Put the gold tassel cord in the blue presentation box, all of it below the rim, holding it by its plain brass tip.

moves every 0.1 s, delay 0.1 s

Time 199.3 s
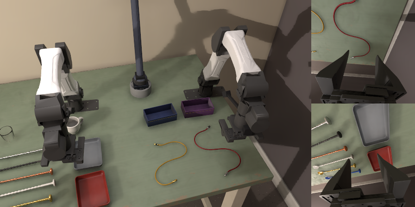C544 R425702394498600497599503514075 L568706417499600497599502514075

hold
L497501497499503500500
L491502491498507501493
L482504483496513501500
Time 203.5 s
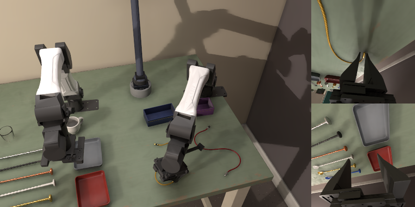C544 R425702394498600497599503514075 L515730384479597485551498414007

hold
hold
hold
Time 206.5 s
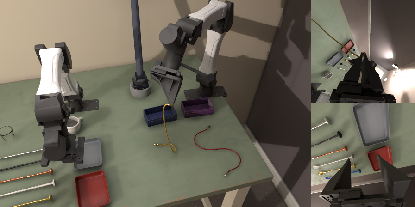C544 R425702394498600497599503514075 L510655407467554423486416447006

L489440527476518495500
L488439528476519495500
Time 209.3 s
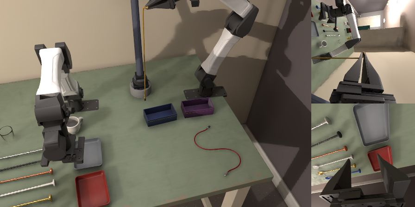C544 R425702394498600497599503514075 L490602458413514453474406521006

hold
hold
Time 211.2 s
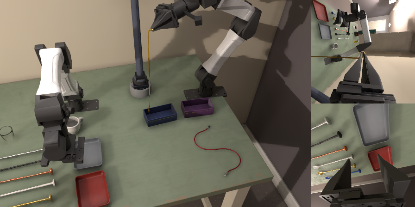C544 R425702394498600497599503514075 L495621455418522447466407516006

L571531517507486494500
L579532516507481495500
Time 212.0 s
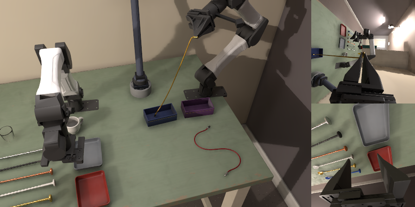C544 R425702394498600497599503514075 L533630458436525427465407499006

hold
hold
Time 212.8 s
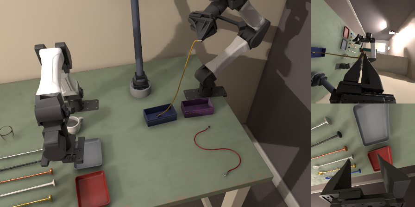C544 R425702394498600497599503514075 L535632458440528425467406492006

hold
hold
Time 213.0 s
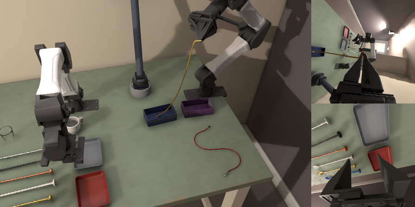C544 R425702394498600497599503514075 L535632458440527425468406491006

hold
hold
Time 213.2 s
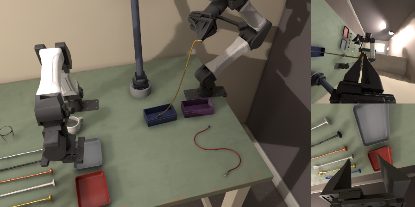C544 R425702394498600497599503514075 L535632458440527425468406491006

hold
hold
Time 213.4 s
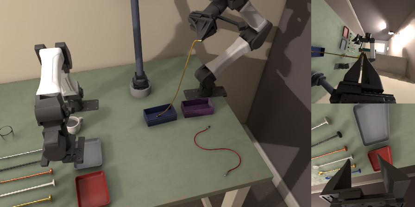C544 R425702394498600497599503514075 L535632458440527425468406492006

hold
hold
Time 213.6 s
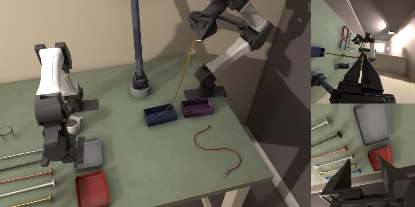C544 R425702394498600497599503514075 L535632458440527425468406492006

hold
hold
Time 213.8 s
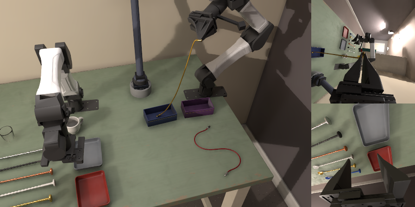C544 R425702394498600497599503514075 L535632458440526425468406493006

hold
hold
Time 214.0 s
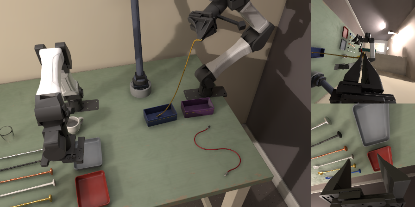C544 R425702394498600497599503514075 L535631458440526425468406493006

hold
hold
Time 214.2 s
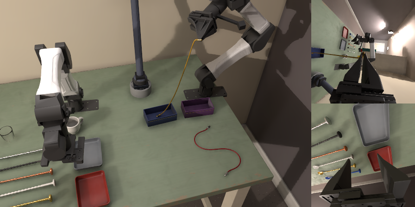C544 R425702394498600497599503514075 L535631458440526425467406494006

hold
hold
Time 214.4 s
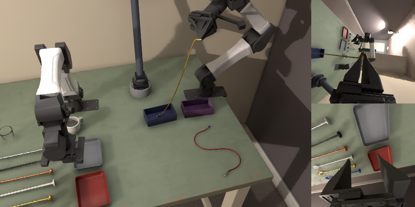C544 R425702394498600497599503514075 L535631458440525424467406494006

hold
hold
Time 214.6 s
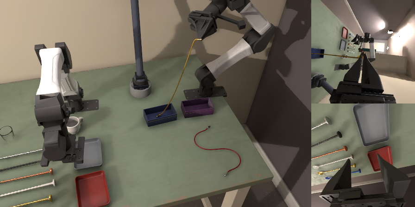C544 R425702394498600497599503514075 L535631458440525424467406495006

hold
hold
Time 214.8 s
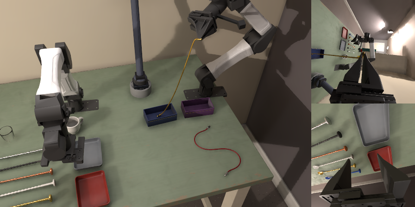C544 R425702394498600497599503514075 L535631458440525424467406496006

hold
hold
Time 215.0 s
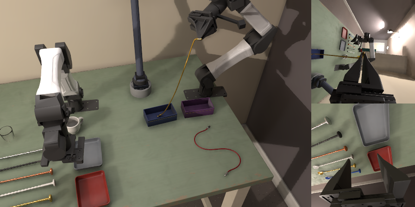C544 R425702394498600497599503514075 L535630458440524424467406496006

hold
hold
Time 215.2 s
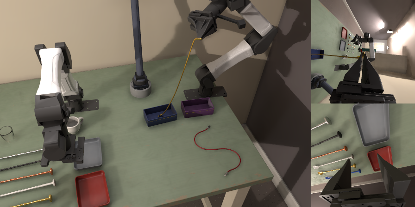C544 R425702394498600497599503514075 L535630458439524424466406497006

hold
hold
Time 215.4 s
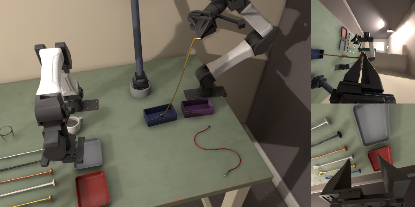C544 R425702394498600497599503514075 L534630458438524425466406497006

L503508500502498498500
hold
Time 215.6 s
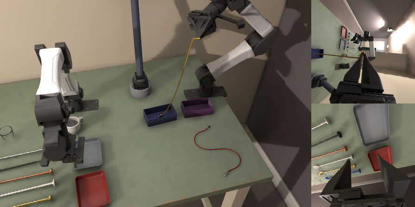C544 R425702394498600497599503514075 L534630458438524425466406498006

L498509500504500498500
L486510498507504499500
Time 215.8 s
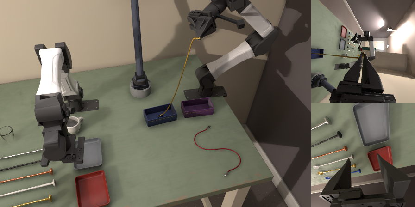C544 R425702394498600497599503514075 L533630459437524426466406498006

L470509495510509500500
L449505491512515503500
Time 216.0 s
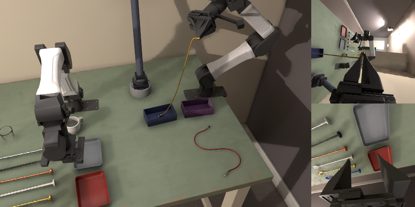C544 R425702394498600497599503514075 L533630459437524426466406498006

L432501487514517505500
L425497485514514507500
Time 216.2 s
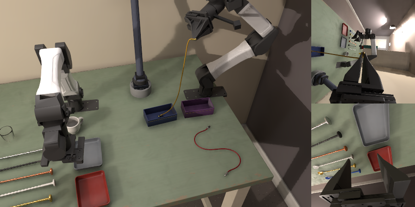C544 R425702394498600497599503514075 L528632459435528430463407497006

L424498486514511507500
L427505488515507506500
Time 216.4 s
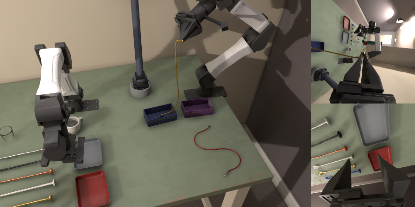C544 R425702394498600497599503514075 L516634460431535437458409495006

L436517490518502504500
L447531494524497501500
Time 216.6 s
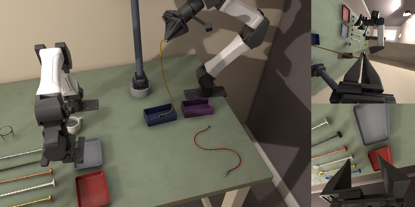C544 R425702394498600497599503514075 L503636463428540443456411494006

L461547499529492497500
L482563506533485494500
